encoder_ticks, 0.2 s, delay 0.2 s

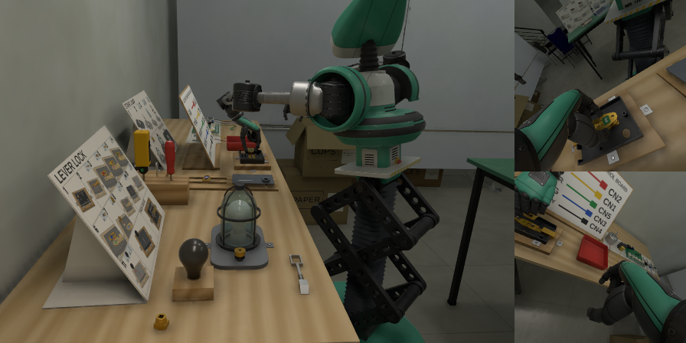R joints -33 116 35 108 102 -38 4, 539 -267 158, 1 0 -100, 87 49 1, 34, tips 15 13 125, 15 80 126, 6 44 74, -10 40 66, -21 39 59. L joints 96 19 -99 57 130 -89 -96, 515 59 69, -8 7 -99, 67 74 0, 13, tips 15 -28 125, 15 -67 125, 7 -45 64, -10 -42 58, -22 -41 52. Torso joints 222. Base. Camera -545 1264 488, 61 -73 -31, -76 -65 4
1668,3365,2449,3274,3212,1617,2096,34,15,13,125,15,80,126,6,44,74,-10,40,66,-21,39,59,3136,2261,919,2694,3522,1031,957,13,15,-28,125,15,-67,125,7,-45,64,-10,-42,58,-22,-41,52,222,0,0,2048

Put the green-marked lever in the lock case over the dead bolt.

1668,3364,2449,3275,3212,1617,2096,34,15,13,125,16,81,126,6,44,74,-10,40,65,-21,39,59,3113,2206,921,2623,3511,1013,918,0,16,-36,122,16,-59,123,7,-45,64,-11,-42,58,-21,-41,52,222,0,0,2048
